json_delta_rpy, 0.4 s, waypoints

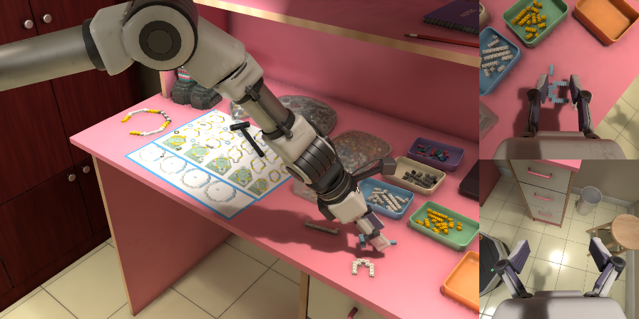R 624 -328 127, 43 62 -65, 87 -49 11, 96. L 785 204 43, 61 -6 -79, -10 -100 -1, 37. Camera 495 -443 673, 5 82 -56, 100 -9 -4

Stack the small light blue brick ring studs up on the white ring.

{"right": {"position": {"x": -0.1, "y": -0.1, "z": 0.0}, "rotation": {"roll": -0.1, "pitch": -0.1, "yaw": 0.0}}, "left": {"position": {"x": -15.8, "y": -31.7, "z": 5.8}, "rotation": {"roll": -0.2, "pitch": 0.2, "yaw": -7.0}, "grip": 0.32}}
